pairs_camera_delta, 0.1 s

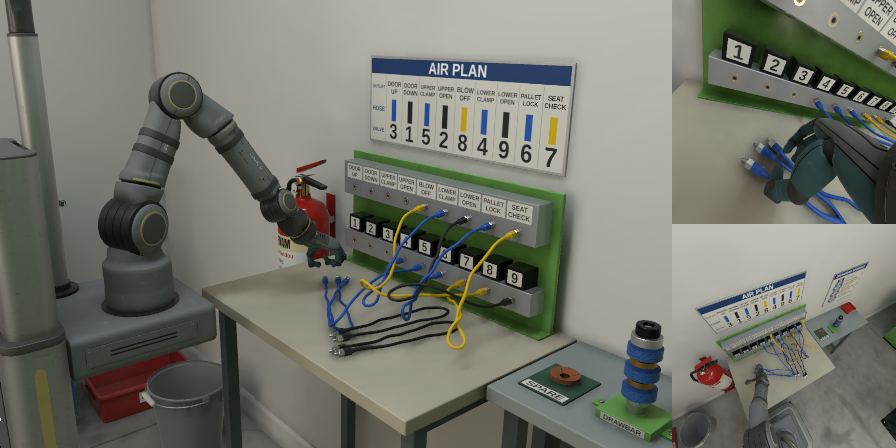R -23 103 1536, -2 81 59, 100 -2 5, 13, tips 14 21 91, 14 57 92, 5 37 62. Base. Camera 1426, 0 -96 -28

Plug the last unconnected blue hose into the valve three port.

position x=-2 y=+15 z=+13 rotation rx=+0.3 ry=+1.6 rz=-5.4 grip=-1 thumb thumb_x=+0 thumb_y=+0 thumb_z=+0 index index_x=+0 index_y=+0 index_z=+0 middle middle_x=+0 middle_y=+0 middle_z=-1 | base forward=+0 left=+0 turn_left=+0.0
